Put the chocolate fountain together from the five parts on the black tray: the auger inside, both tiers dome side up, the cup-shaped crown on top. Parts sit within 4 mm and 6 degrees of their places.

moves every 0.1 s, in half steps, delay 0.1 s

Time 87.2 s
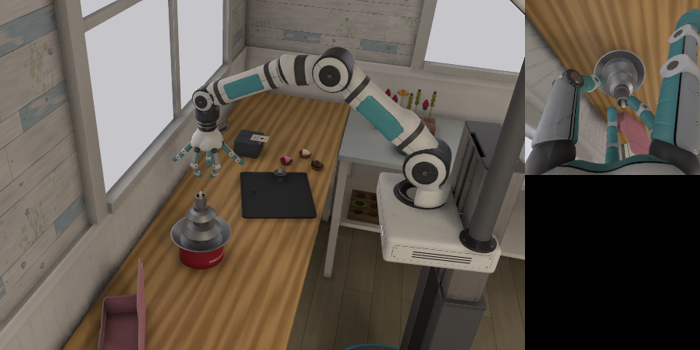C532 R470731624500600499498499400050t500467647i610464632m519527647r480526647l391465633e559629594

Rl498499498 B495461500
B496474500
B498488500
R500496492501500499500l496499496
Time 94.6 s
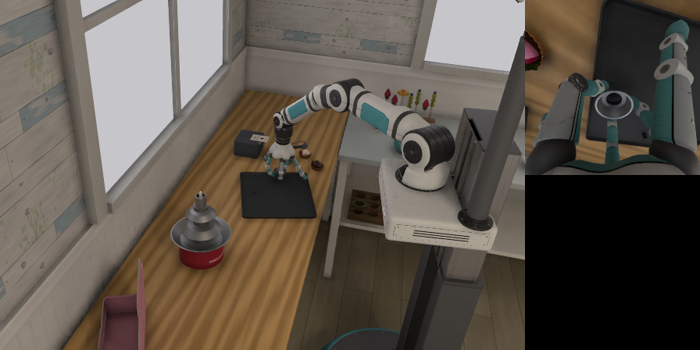C532 R534799725500600500439500421041t500477645i601467639m518525646r482525646l394466635e580678655

R503492497r510488494l506502504
R503484497i501499499l507502504
R500466494t500514493l507502504
R496448487500498500500
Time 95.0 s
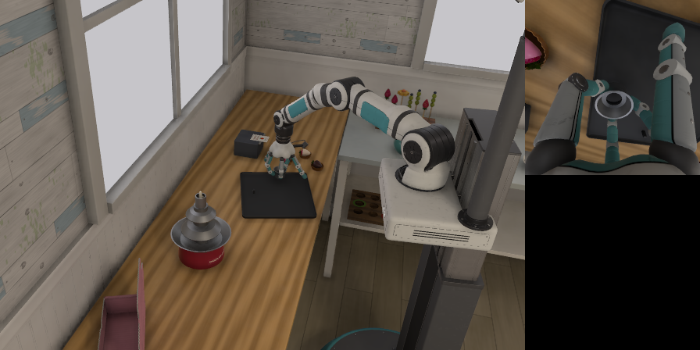C532 R535797725500600500439500421041t500477645i599468641m518525646r482525646l402468640e580676655

R488432476500496500500m489488494l505502503
R478422457500492500500r511488494l504501503
R468420442500490500500l504501503
R463426430499488499500l504501502
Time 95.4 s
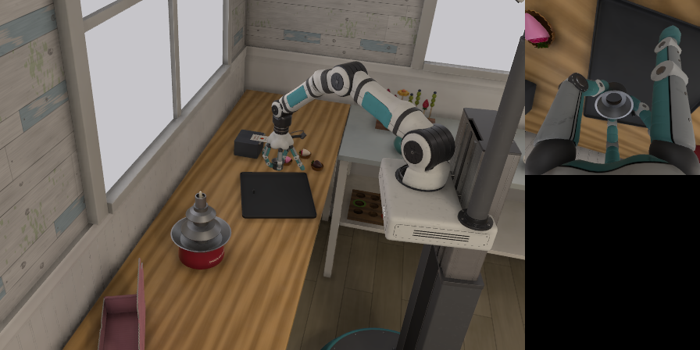C532 R530783718500600501443501418041t500477645i596468642m518525646r482525646l407470643e579662652

R461434426499486499500
R459438423500486500500
R459442420500484500500
R457446419497484500500
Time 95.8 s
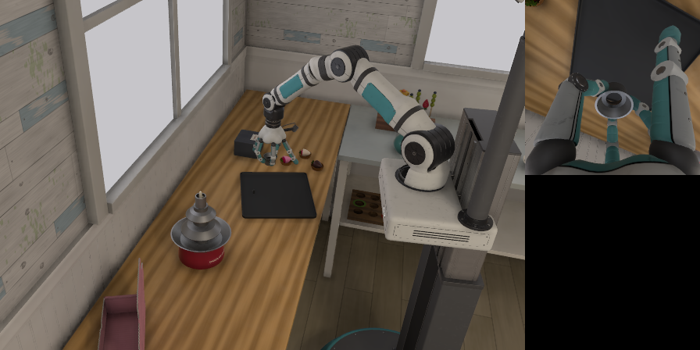C532 R521769702500600501452501413041t500477645i596468642m518525646r482525646l411471645e575646642

R456448417497484500500
R455450416500484500500
R453452414500482500500
R453454414500482500500
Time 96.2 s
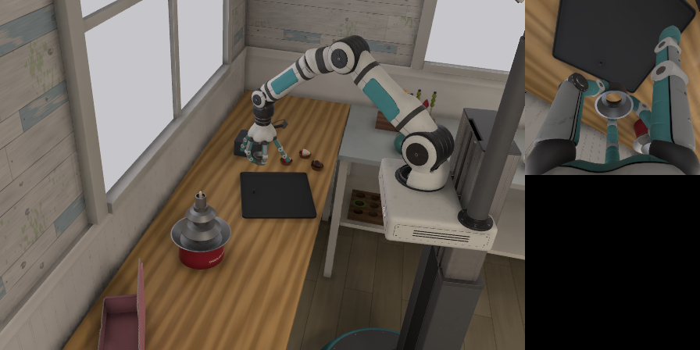C532 R511758684500600501463501407041t500477645i596468642m518525646r482525646l411471645e573635631

R453456414499482501500m488489493
R455458413497482500500
R455460413499482499500
R455462413500482500500
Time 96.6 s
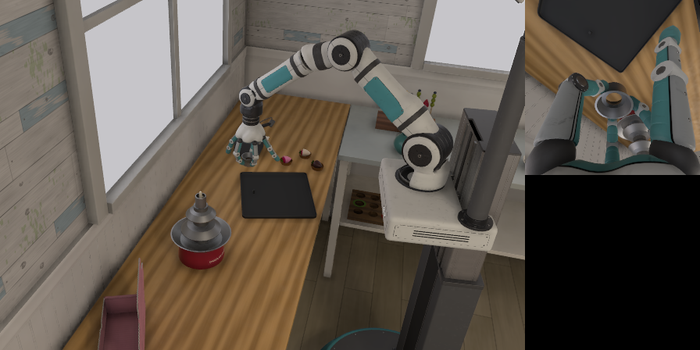C532 R500749666500600500476500403041t500477645i596468642m518525646r481525646l411471645e570628621

R455462413499482501500t500514494r512488493
R452464413499480501500
R452466413500480500500
R452468413500482500500
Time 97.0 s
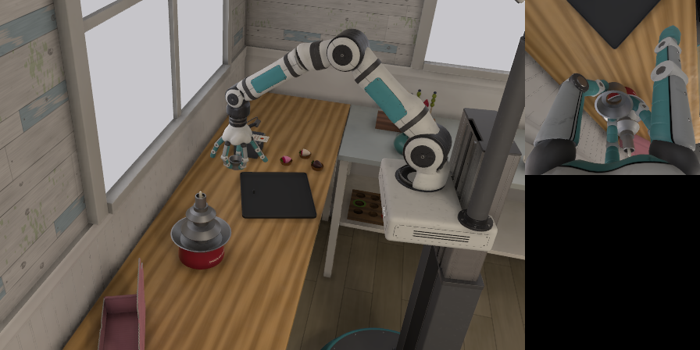C532 R489741646500600501491501400041t500477646i596468642m518525646r481525646l411471645e568624611

R452468413499482501500
R452470410499482501500
R452474410500482500500
R452478410500482500500
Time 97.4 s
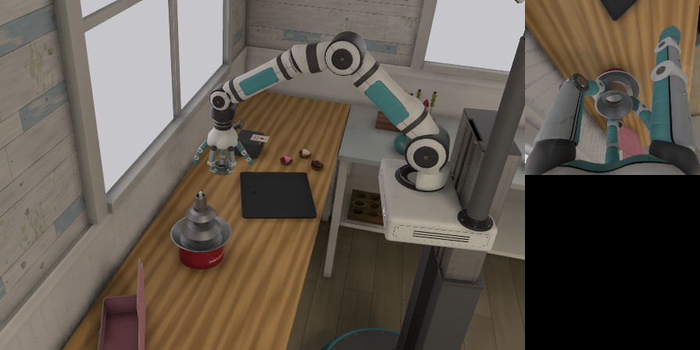C532 R478735627500600501505501400041t500477646i596468642m518525646r481525646l411471645e565623601

R452484413500482500500
R453488414497482500500
R460500427497486500500
R472514449499490501500r513489493
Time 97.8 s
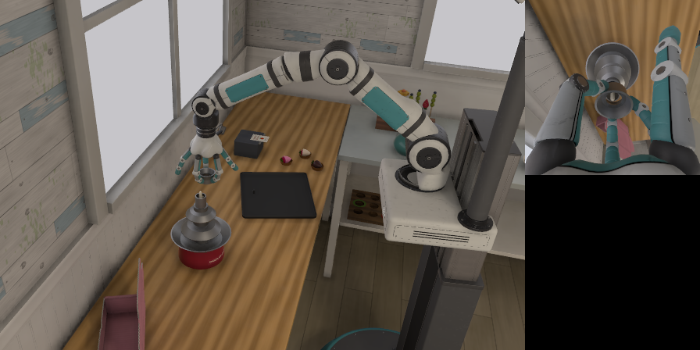C532 R467732608500600500518500402041t500477646i596468642m518525646r481525646l411471645e560627593

R485524470500494500500
R496522490
R503516500499500501500
hold
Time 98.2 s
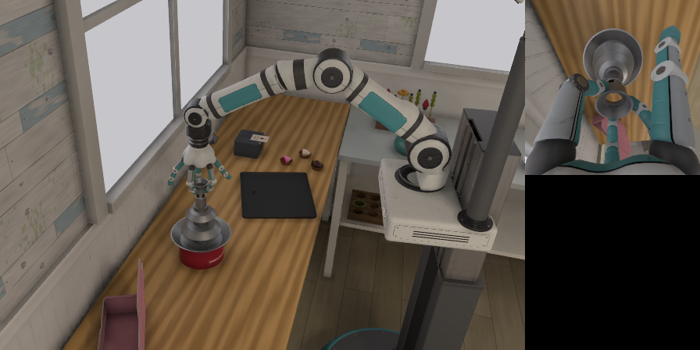C532 R464737602501600501522500402041t500477646i596468642m518525646r482525646l411471645e556632590

hold
hold
R501498501
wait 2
R501498504
R503498506
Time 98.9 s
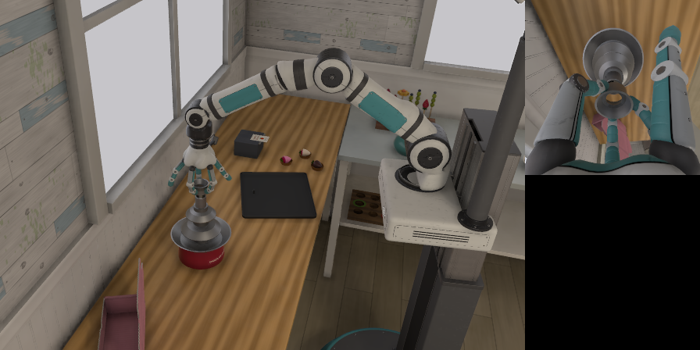C532 R464738602500600500522500402041t500477646i597468642m518525646r482525646l411471645e556632590

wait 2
R503498500
hold
R503502500
R501506501501500501500
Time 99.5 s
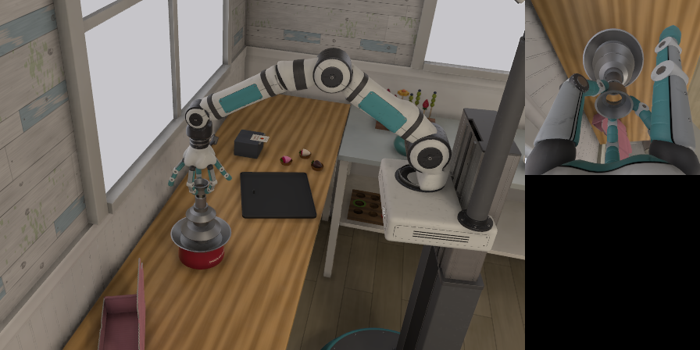C532 R464738602500600500521500402041t500477646i597468642m518525646r482525646l411471645e556632590

R501508501503500500500t500513493m487489493
R504508501503500500500
R504508501
R503506500503500500500
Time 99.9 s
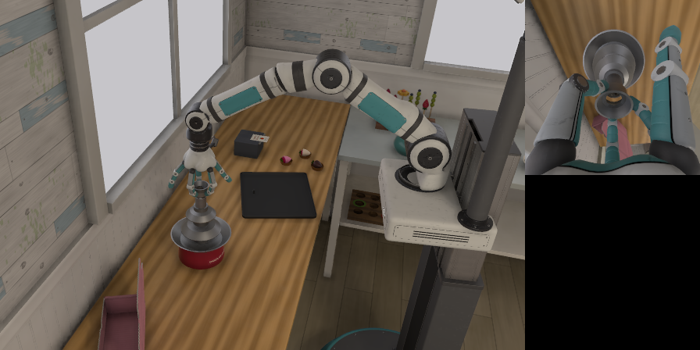C532 R464740602500600502521502402041t500477646i597468642m518525646r482525646l411471645e555632590

R503508500
R501508501501500501500
R503508503
R504508501
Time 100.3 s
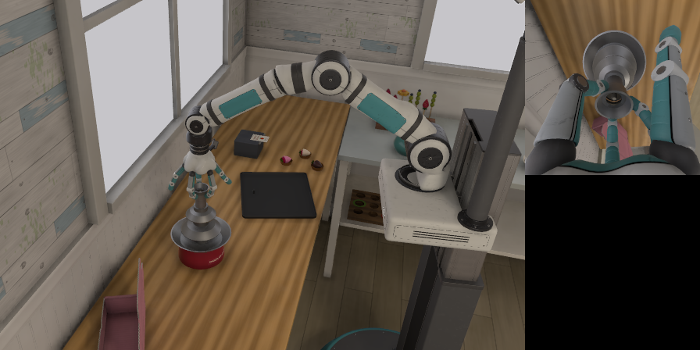C532 R464742602500600503521503402041t500477646i597468642m518525646r482525646l411471645e555633590

R503508500
R501508501
R501506501
R503506503
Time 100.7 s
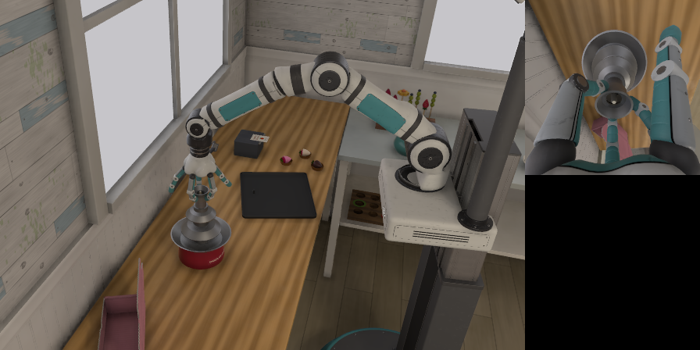C532 R464744602500600503521503402041t500477646i597468642m518525646r482525646l411471645e554634590

Rt500513494r514488492
hold
hold
R503498500500498500500t500510495i502500499m490492495r510491495
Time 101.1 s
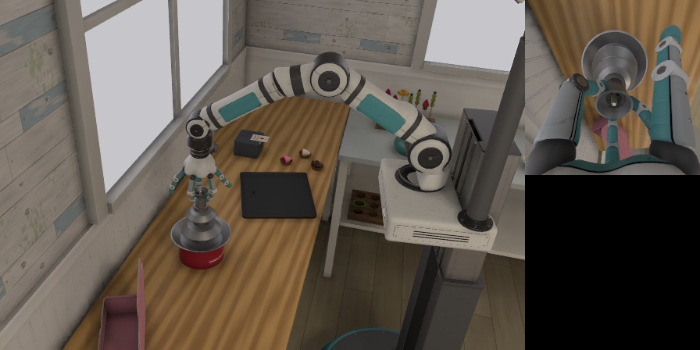C532 R464745602500600503521503402040t500477646i597468642m518525646r482525646l411471645e554634590

Rt500504499i501500500m496497499r504497499
R501498501500498500500t500500499m500501500r500501500
Rt500499500r500501500
R503500503m500501500r500501500
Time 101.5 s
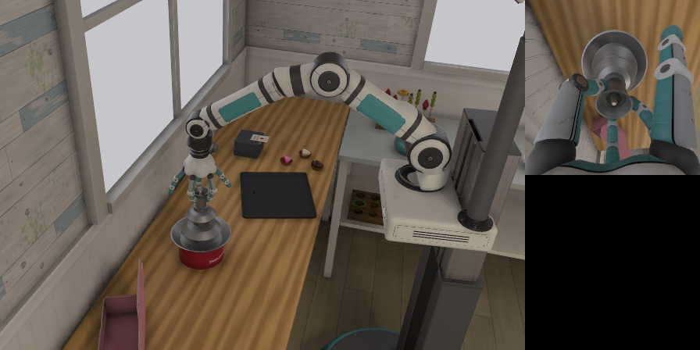C532 R464745602500600503523503403043t500475646i597468642m519526646r481526646l411471645e554634590

Rt500499500i499500501m500501500r500501500
Rt500497500i500500501m502502500r498502500l498500499
Rt500490500i505498496m505506500r495506500l491497495
Rt500486500i508497494m506508500r494508500l487496492
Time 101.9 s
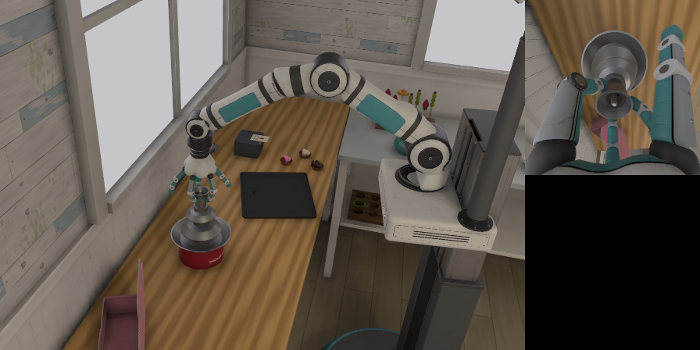C532 R464745603500600503523503403047t500473646i598468642m520527646r480528646l410471645e554634590

R503496500t500485500i512496490m507510500r493510500l487496492
R503488500t500486500m507510500r493510500l488496492
R503476500500502500500t500488500i508498494m507510500r493510500l491497494
R503458503i505499496m505506500r495506500l493497494
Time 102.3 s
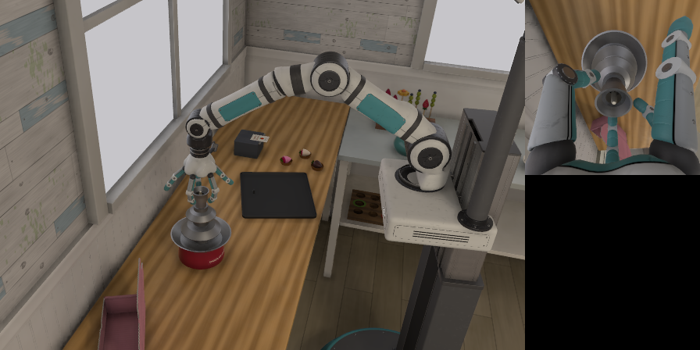C532 R464744602500600503523503403076t500456646i605466636m527538646r472538647l395466636e554634590

R504442501500502503500m502503500r498503500l494498495
R517436500500500508500i505499496m501500500r500499500
R531438498500500514500i504498496m499499500
R547448496502500523500l498500499
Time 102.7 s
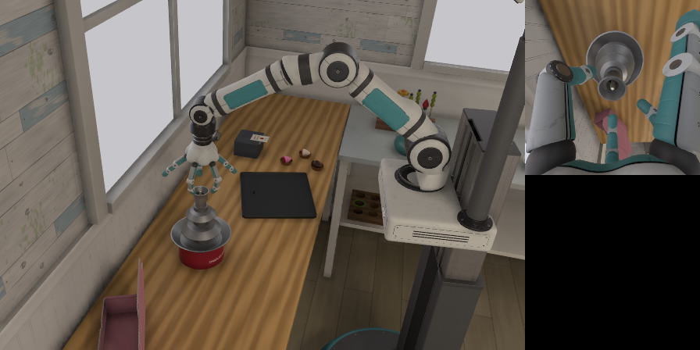C532 R467730602494600504522505402087t500450646i611464631m531542646r469542647l388464630e562623589

R557462495505500528500i502499498r501499500l499500499
R565474492505500531500i503499497
R568484493504500533500
R571488493504500533500i501500499
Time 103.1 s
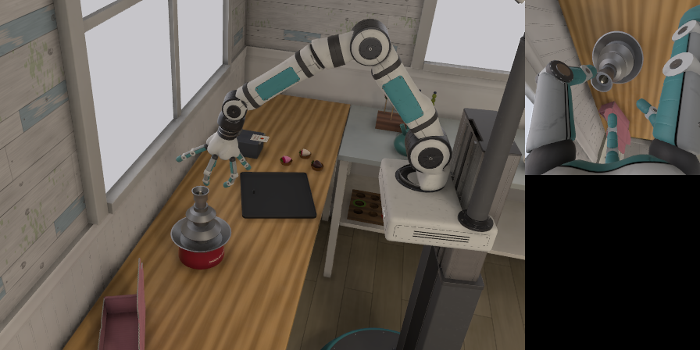C532 R477724601474596507520513403086t500450646i612463630m530541646r470541647l387464629e577610587

R569490494504500530500i501500499
R565490492502500525500i502500498
R558492494501500521500
R544494496501500513500
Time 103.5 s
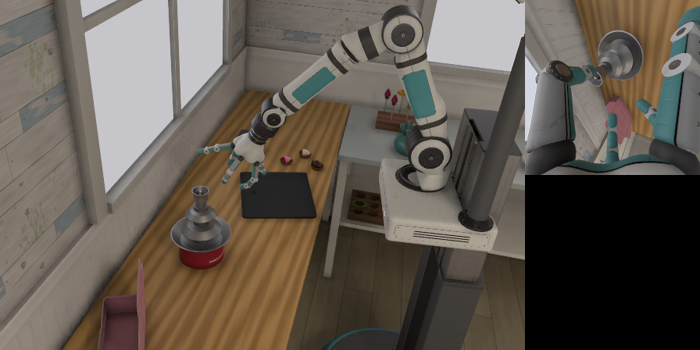C532 R491722599453588509516519403086t500450646i611464631m530541646r470541647l387464629e595600585

R530496499
R514498500
Ri503499497
hold
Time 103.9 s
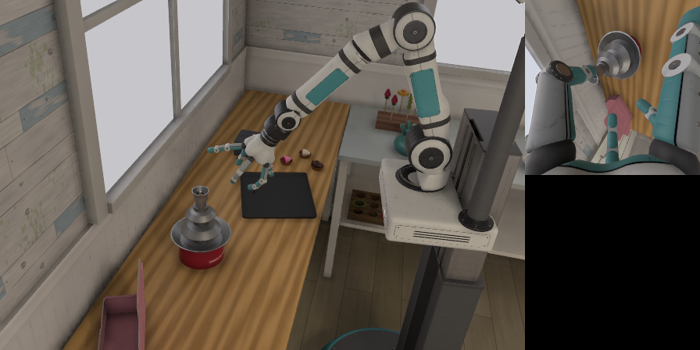C532 R496722598450586510516520403086t500450646i611464631m530541646r470541647l387464629e601598584

hold
Ri502499498
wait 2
Ri500500499
hold
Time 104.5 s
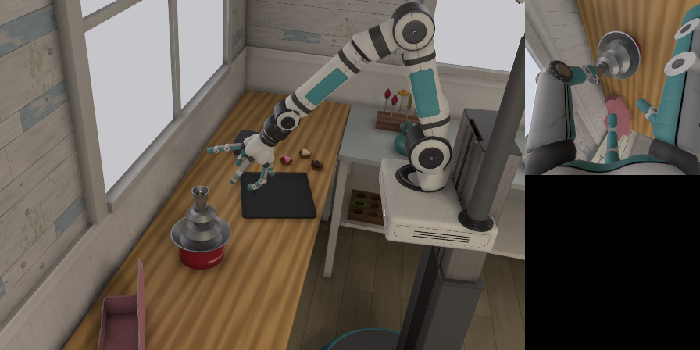C532 R496722598450586510516520403086t500450646i613463629m530541646r470541647l387464629e601598584

hold
Ri503499497
Ri504499496
Ri504499496
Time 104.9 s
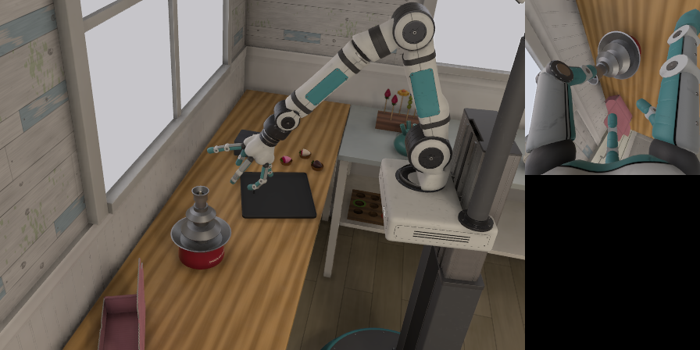C532 R496722598450586510516520403086t500450646i610464632m530541646r470541647l387464629e601598584

Ri504499496
hold
Ri504499496
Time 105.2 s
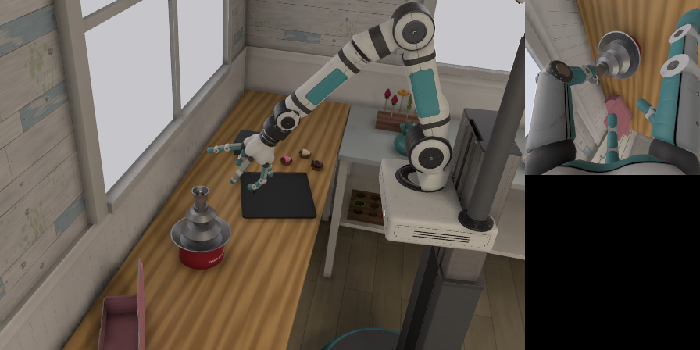C532 R496722598450586510516520403086t500450646i610464632m530541646r470541647l387464629e601598584

done
